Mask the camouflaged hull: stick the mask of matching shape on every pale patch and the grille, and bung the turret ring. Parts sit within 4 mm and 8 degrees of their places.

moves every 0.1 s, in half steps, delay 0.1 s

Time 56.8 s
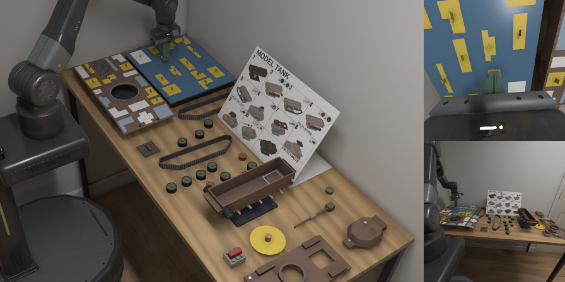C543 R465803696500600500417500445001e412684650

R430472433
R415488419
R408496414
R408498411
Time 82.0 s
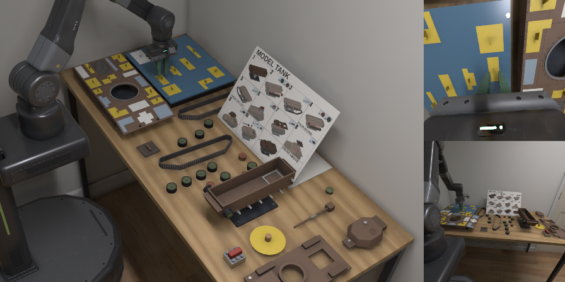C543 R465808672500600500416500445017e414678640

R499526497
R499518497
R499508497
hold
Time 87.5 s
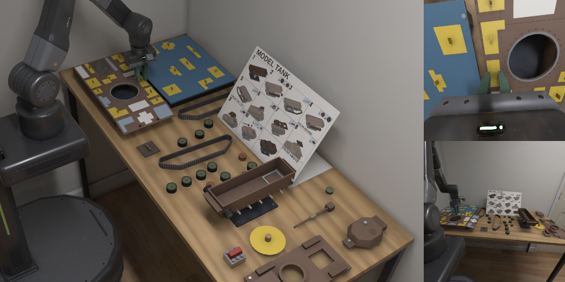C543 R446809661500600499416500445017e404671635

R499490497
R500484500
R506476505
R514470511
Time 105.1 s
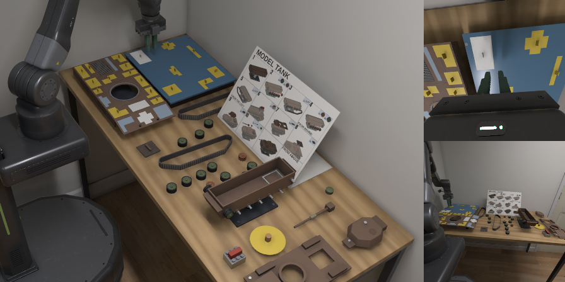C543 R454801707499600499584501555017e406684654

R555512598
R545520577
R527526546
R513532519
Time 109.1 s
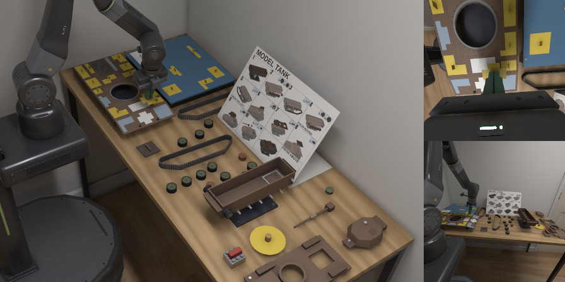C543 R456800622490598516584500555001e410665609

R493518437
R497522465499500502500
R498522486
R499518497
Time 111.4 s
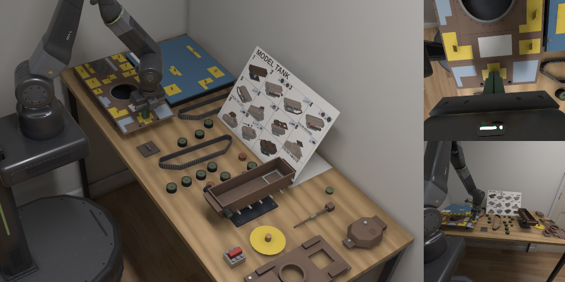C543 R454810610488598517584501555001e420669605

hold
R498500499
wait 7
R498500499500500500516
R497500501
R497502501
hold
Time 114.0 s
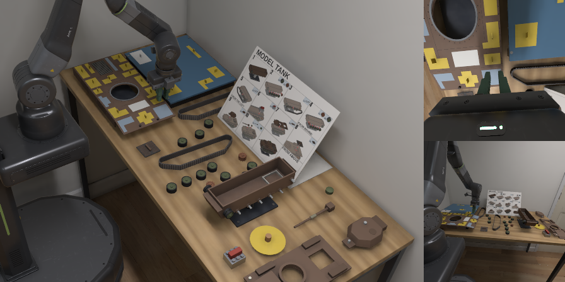C543 R472801631492599511584500555017e420672617

R585500596494500495500
R585500596495500493500
R585500596493500492500
R582504593494500495500
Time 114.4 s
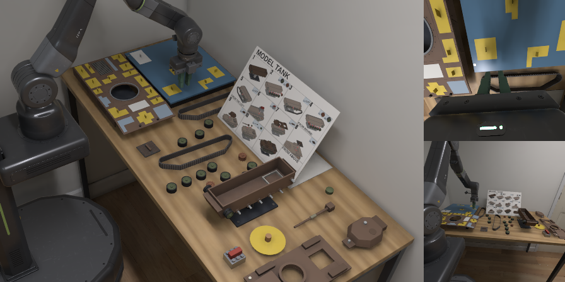C543 R489801650496600505584501555017e427679626

R572512581494500495500
R558520564495500496500
R535528539
R516532517499500497500
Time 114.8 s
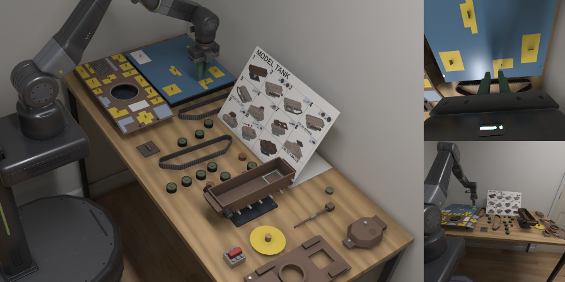C543 R506805669499600500584501555017e437694639

R503532504
R499530502
R498522499
R498514499
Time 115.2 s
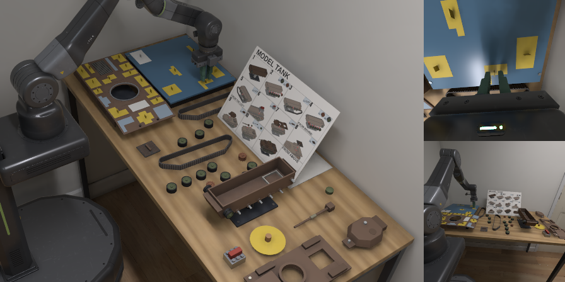C543 R507811670500600499584500555017e438697641

R498506499
hold
hold
R499498497500500500483
hold
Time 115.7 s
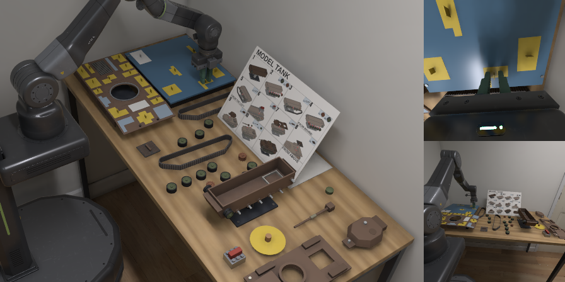C543 R507813670500600500584500555017e439698641

R498498499
hold
hold
R499490497
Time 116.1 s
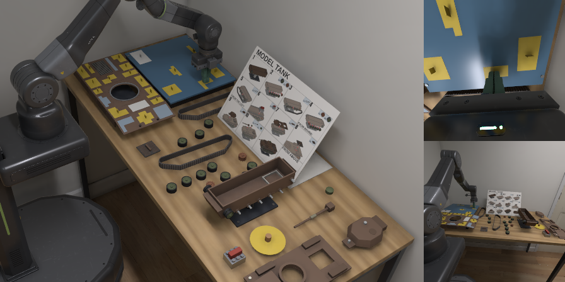C543 R507813670500600500584500555001e439698641

R499476497
R495460493
R488448488502500501500
R471448473504500502500
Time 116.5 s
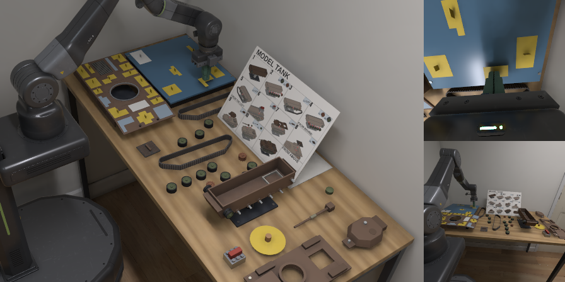C543 R506807669500600500584500555001e436693639

R452456452504500502500
R431472431505500503500
R416488417505500504500
R409498412506500505500
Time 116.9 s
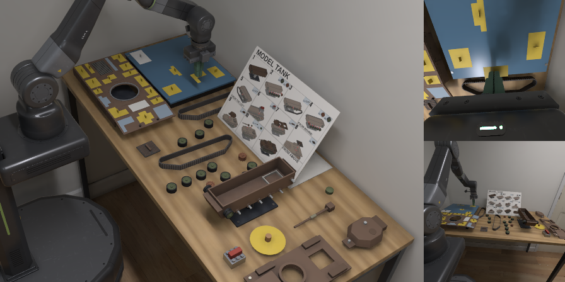C543 R497800660499600503584500555001e430684632

R408498409506500505500
R408498409506500505500
R408498411505500504500
R409498412505500504500
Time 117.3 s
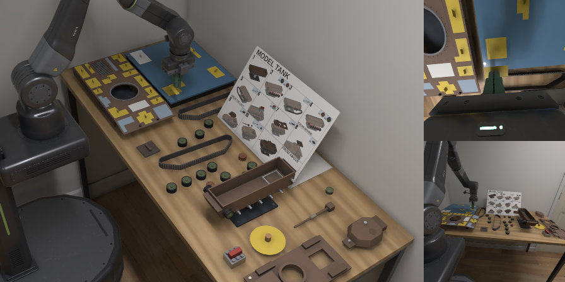C543 R478800641495600508584500555001e420673620

R410498410506500505500
R408500409506500505500
R408500409506500505500
R411502413505500504500
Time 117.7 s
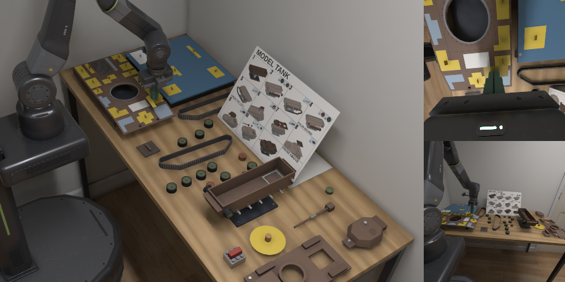C543 R458800622492599513584500555001e410665609

R416504417505500504500
R430510433505498504500
R451516454
R474520476
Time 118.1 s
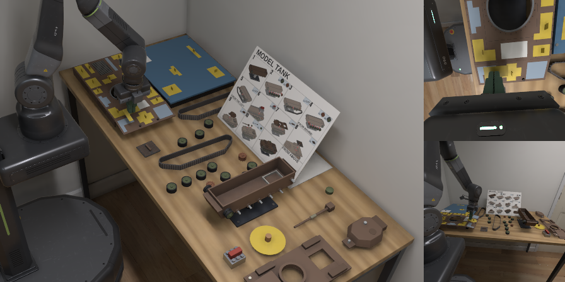C543 R440801603489598517583499555001e404661599

R491522491
R498518499
R500512500
R500506500
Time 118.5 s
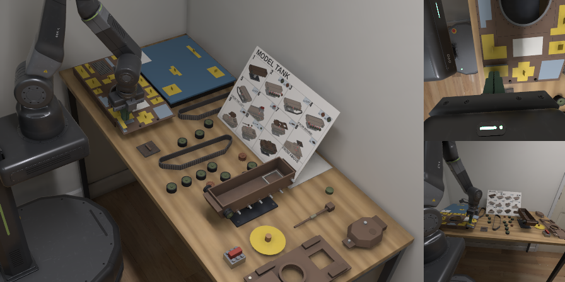C543 R438805601489598517583500555001e407663599

hold
hold
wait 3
R499502502
hold
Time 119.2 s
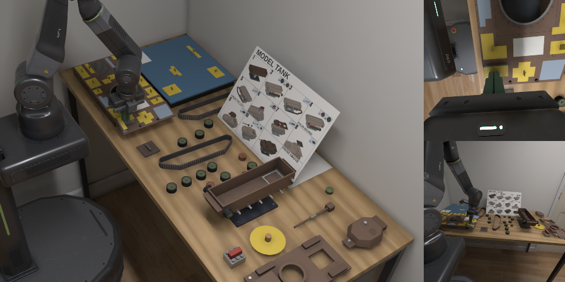C543 R438806601489598517583500555001e408663599

hold
hold
R499504502502500501500
R499510502
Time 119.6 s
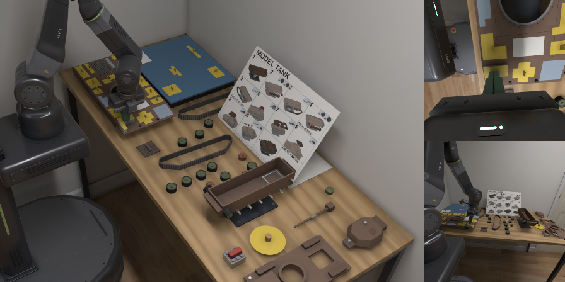C543 R438807601489598517583500555001e409663599

R499514502
R497514501
R496512503
hold
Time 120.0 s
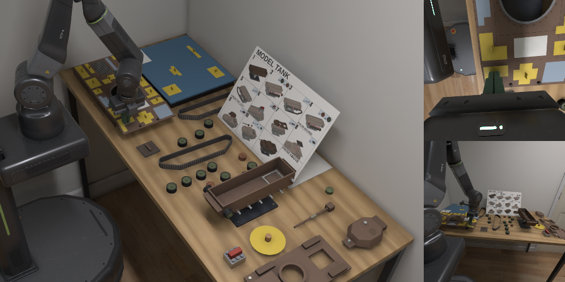C543 R438810602488598517583500555001e413665600

R497502501
hold
hold
R500500500
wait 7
R500500500500500500516
R497500501
hold
hold
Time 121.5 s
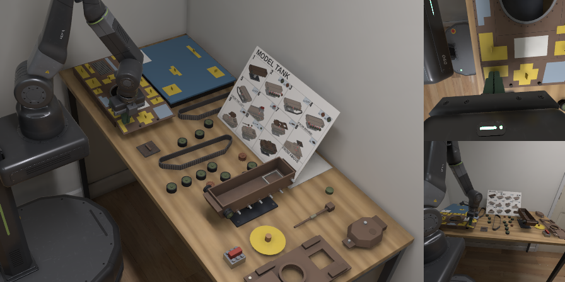C543 R438810602488598517583500555001e413665600

hold
hold
hold
R500490500
R499480502
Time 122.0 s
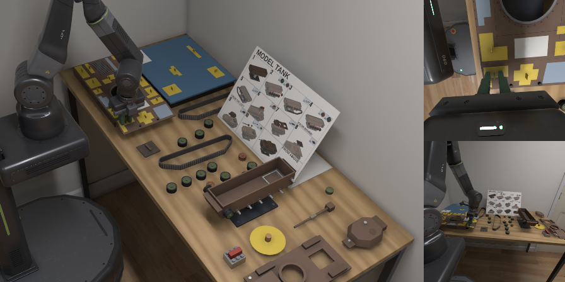C543 R438809602488598517583500555017e412665600

R503470508
R513466519498500499500
R532470544497500496500
R548478572494500495500
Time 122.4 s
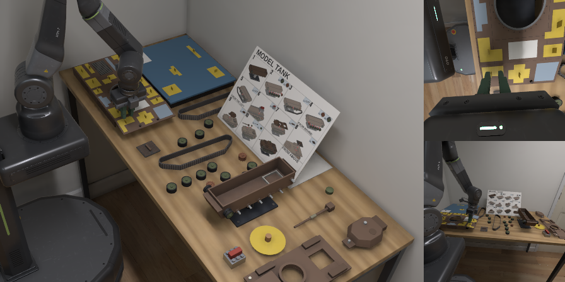C543 R441803607489598516583500555017e405662601

R562488592491500496500
R570496603490500493500
R575500607490500493500
R574500609490500493500
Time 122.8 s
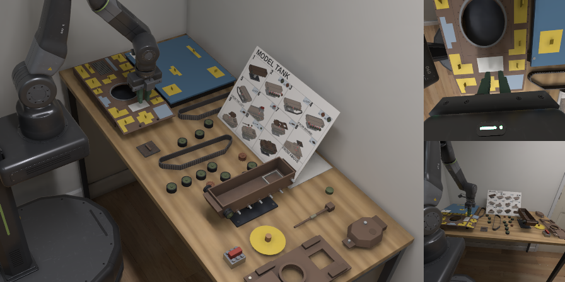C543 R454801625493599510583500555017e407664609

R574502609490500493500
R571506605493502492500
R562512592495502493500
R548520570494500495500
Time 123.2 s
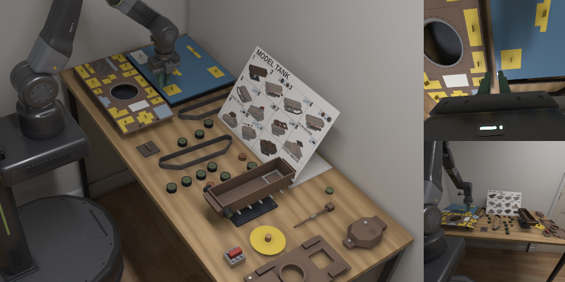C543 R469802648498600503584501555017e415671623

R530528543
R515532520499500497500
R505532504
R500530500
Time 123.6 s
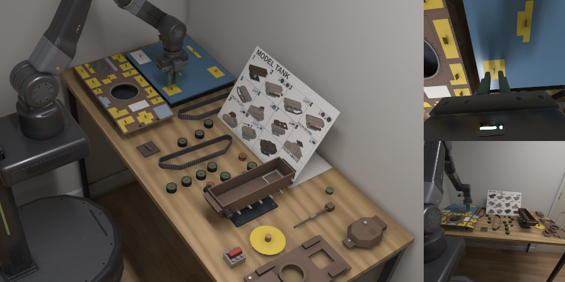C543 R475808656500600500584501555017e421678632

R498524499
R498514499
R496506498
hold
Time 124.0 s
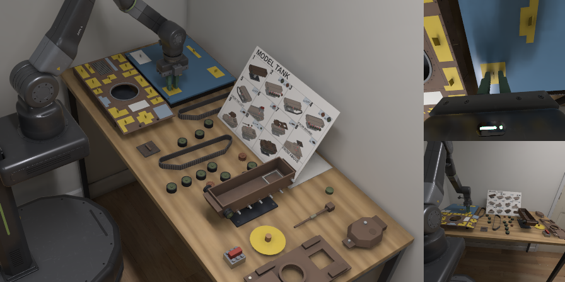C543 R475813656500600500584500555017e423681635

hold
R501498498500500500483
hold
hold
hold
